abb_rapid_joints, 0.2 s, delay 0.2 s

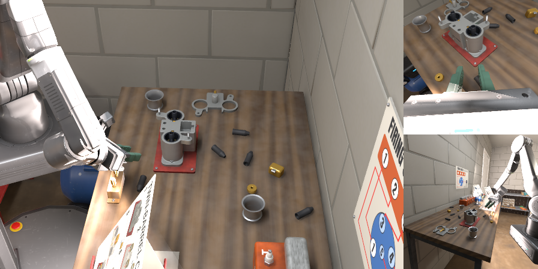R joints 72 37 101 58 67 46, 305 -301 107, 71 34 -62, 44 -90 0, 28. Torso joints 482. Base. Camera 116 -1260 1028, 28 69 -67, 93 -37 0
MoveAbsJ [71.7,37.4,100.6,57.8,67.1,46.1], vmax, fine, tool0;
g_MoveTo 28.1;
Set_torso [481.9];
Set_base [0.0,0.0,0.0];

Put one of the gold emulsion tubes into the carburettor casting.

MoveAbsJ [83.6,37.3,102.8,56.8,66.4,43.6], vmax, fine, tool0;
Set_base [-0.3,0.0,0.0];
